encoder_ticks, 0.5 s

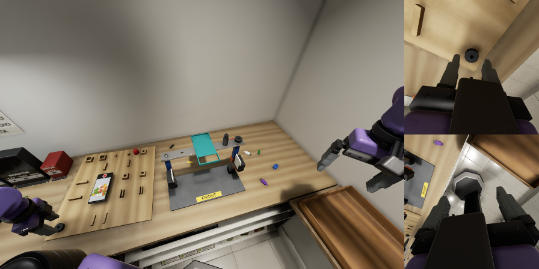R joints 157 63 47 115 80 120 -158, 406 -287 358, 0 0 -100, -34 -94 0, 94. L joints 101 141 69 115 -74 -97 -40, 159 608 61, 0 0 -100, -72 -69 0, 46. Torso joints 823. Base. Camera 130 20 684, 71 17 -69, 23 -97 0
3834,2767,2582,3358,2963,3411,253,94,3192,3649,2834,3355,1206,945,1591,46,823,0,0,2048

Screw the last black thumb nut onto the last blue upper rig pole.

3834,2766,2582,3357,2963,3412,251,94,3181,3639,2813,3347,1184,986,1580,46,822,0,0,2048
